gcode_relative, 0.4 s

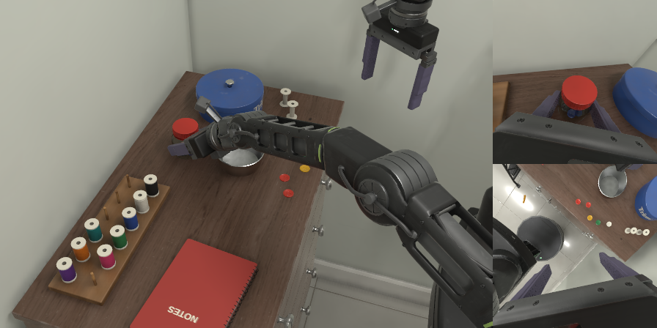R 332 -320 236, 0 0 -100, 81 -58 0, 110. L 751 -259 28, 70 -36 -62, -46 -89 -1, 67. Camera 343 568 833, 22 -69 -69, -95 -31 1

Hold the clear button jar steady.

T1 G91 G1 X6.8 Y4.9 Z-1.9
T2 G91 G1 X-4.3 Y4.1 Z26.5 A0.0 B0.0 C0.0 S56.8
